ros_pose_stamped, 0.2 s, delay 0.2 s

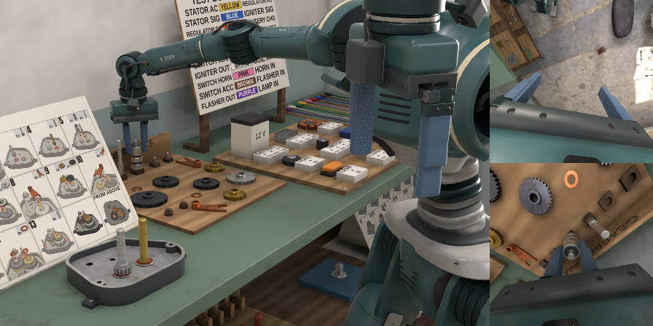R 399 -700 79, 0 0 -100, 100 2 0, 29. L 363 447 417, 0 0 -100, 0 100 0, 110. Base. Camera 696 994 635, -31 -89 -33, -95 33 0
right_pose: {position: {x: 0.3992, y: -0.6995, z: 0.0793}, orientation: {x: -0.699, y: -0.715, z: 0.000, w: 0.001}}
right_gripper: {position: 0.0290}
left_pose: {position: {x: 0.3626, y: 0.4467, z: 0.4174}, orientation: {x: 0.000, y: 1.000, z: 0.000, w: 0.000}}
left_gripper: {position: 0.1100}
base: {forward: 0.0000, left: 0.0000, turn_left: 0.000}

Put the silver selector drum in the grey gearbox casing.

right_pose: {position: {x: 0.3992, y: -0.6940, z: 0.1057}, orientation: {x: -0.699, y: -0.715, z: 0.000, w: 0.001}}
right_gripper: {position: 0.0000}
